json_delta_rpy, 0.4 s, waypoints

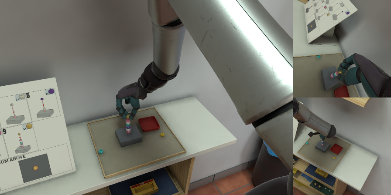R 616 -63 117, 1 -1 -100, 84 54 0, 5, tips 15 37 124, 24 58 125, 6 56 125, -10 42 56, -22 42 51. Camera 70 244 630, 67 -47 -57, -56 -83 2

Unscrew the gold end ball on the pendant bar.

{"arm": {"position": {"x": 1.9, "y": -0.4, "z": 0.2}, "rotation": {"roll": 0.1, "pitch": 0.2, "yaw": 54.2}, "grip": 0.00, "thumb": {"thumb_x": 1.0, "thumb_y": 11.9, "thumb_z": -3.9}, "index": {"index_x": -1.2, "index_y": -5.7, "index_z": -1.9}, "middle": {"middle_x": -0.2, "middle_y": -4.7, "middle_z": -2.1}, "ring": {"ring_x": -0.1, "ring_y": -0.4, "ring_z": 0.4}, "little": {"little_x": 0.3, "little_y": 0.2, "little_z": -0.3}}}
